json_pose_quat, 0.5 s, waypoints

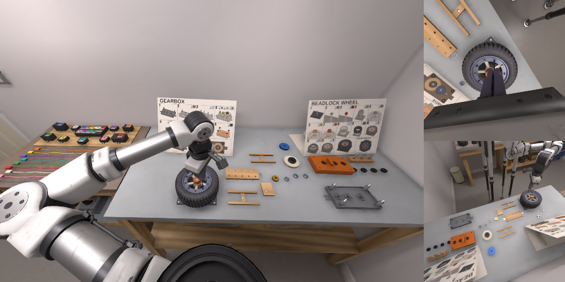R 576 37 168, 0 1 -100, -90 44 0, 2. Base. Head 0 42. Camera 253 0 628, 74 0 -67, 0 -100 0
{"arm": {"position": [0.576, 0.037, 0.168], "rotation": [0.003, -0.530, 0.848, 0.001], "gripper": 0.002}, "base": [0.000, 0.000, 0.000], "head": [0.001, 0.731]}

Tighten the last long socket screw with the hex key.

{"arm": {"position": [0.577, 0.037, 0.167], "rotation": [0.000, -0.008, 1.000, 0.001], "gripper": 0.000}}
